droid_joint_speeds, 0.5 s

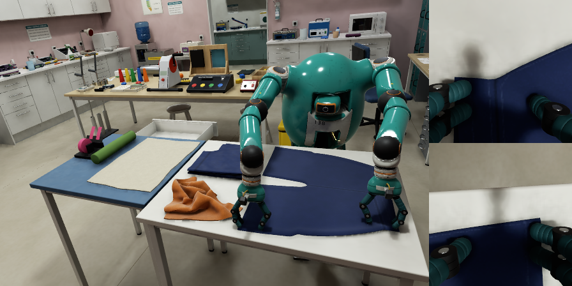R joints 93 43 -72 26 -94 72 -71, 700 -379 819, 16 -7 -98, -29 -96 2, 52, tips 0 -35 145, 12 34 146, -12 34 146. L joints 103 11 -76 20 -97 70 -75, 697 31 822, 22 -2 -98, -28 -96 -5, 52, tips 0 35 145, 12 -34 147, -12 -34 147. Torso joints 435. Base. Camera 1475 -354 1476, -90 -13 -41, -10 99 -10

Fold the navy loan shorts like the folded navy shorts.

[0.02, -0.07, 0.00, -0.13, 0.01, 0.00, -0.06, 0.75, 0.000, 0.033, -0.007, 0.000, -0.024, -0.004, 0.000, -0.025, -0.004, 0.01, -0.13, 0.02, -0.26, 0.02, -0.03, -0.14, 0.73, 0.000, -0.026, -0.007, 0.000, 0.021, -0.004, 0.000, 0.020, -0.004, -0.001, 0.000, 0.000, 0.000]
